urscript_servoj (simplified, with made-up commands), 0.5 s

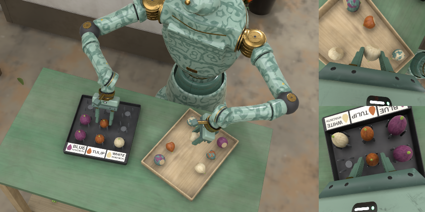R joints 92 47 -77 100 -143 85 14, 651 -219 47, 48 11 -87, 26 -97 2, 49. L joints 99 52 -79 105 -111 86 -41, 563 177 81, 16 -39 -91, -93 -37 0, 43. Torso joints 184. Base. Camera 1446 366 1739, -49 -20 -85, -43 90 3
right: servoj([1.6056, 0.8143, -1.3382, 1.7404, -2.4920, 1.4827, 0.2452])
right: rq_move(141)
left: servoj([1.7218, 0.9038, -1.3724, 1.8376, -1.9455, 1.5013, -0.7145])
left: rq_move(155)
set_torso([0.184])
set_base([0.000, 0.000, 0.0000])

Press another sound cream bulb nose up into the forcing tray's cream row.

right: servoj([1.7567, 0.8328, -1.3969, 1.9583, -2.5551, 1.6053, 0.1247])
right: rq_move(115)
left: servoj([1.8564, 0.7400, -1.4141, 1.7152, -1.9474, 1.7519, -0.5123])
left: rq_move(170)
set_base([0.000, 0.000, -0.0003])
